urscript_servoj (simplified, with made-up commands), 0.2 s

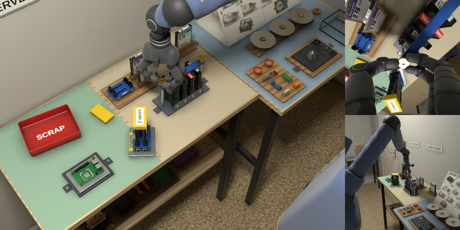R joints 140 -7 -128 96 -40 45 -23, 685 216 124, 0 0 -100, -78 -63 0, 13, tips 0 -19 158, 15 16 159, -15 16 159. Torso joints 444. Camera -95 732 1170, 50 -36 -79, -58 -81 0
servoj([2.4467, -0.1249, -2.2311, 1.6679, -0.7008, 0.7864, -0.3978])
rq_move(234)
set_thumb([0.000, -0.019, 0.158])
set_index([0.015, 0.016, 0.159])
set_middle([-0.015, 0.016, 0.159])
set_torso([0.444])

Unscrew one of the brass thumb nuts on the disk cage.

servoj([2.4956, -0.1573, -2.3005, 1.6797, -0.5694, 0.8106, -0.8124])
rq_move(255)
set_thumb([0.000, -0.009, 0.153])
set_index([0.015, 0.010, 0.156])
set_middle([-0.015, 0.010, 0.156])
